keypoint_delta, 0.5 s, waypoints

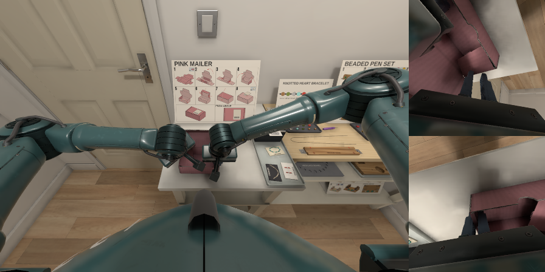R 52 460 299, 3 97 26, -100 3 1, 6. L -92 412 303, -9 88 47, -75 25 -61, 17. Base. Head 0 46. Camera 477, 0 72 70, 100 0 0

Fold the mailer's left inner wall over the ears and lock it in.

R500505500498500499507500499 L499506499503499502496501497 B500500500
